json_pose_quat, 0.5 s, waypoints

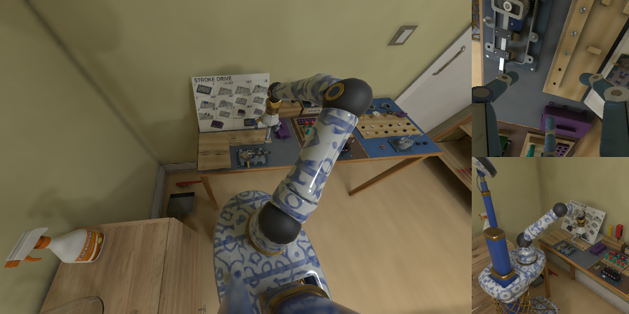R 522 -169 76, -1 1 -100, 93 -36 -1, 106, tips 0 -64 147, 51 30 147, -52 30 147. Base. Head -14 57. Camera 8 134 728, 52 -13 -84, -25 -97 0
{"arm": {"position": [0.522, -0.169, 0.076], "rotation": [0.005, -0.824, -0.566, 0.000], "gripper": 0.106, "thumb": [0.000, -0.064, 0.147], "index": [0.051, 0.030, 0.147], "middle": [-0.052, 0.030, 0.147]}, "base": [0.000, 0.000, 0.000], "head": [-0.251, 1.001]}

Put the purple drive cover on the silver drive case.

{"arm": {"position": [0.578, -0.279, 0.067], "rotation": [0.002, -0.890, -0.455, -0.002], "gripper": 0.070, "thumb": [0.000, -0.049, 0.146], "index": [0.033, 0.019, 0.139], "middle": [-0.033, 0.019, 0.139]}, "head": [-0.253, 1.000]}
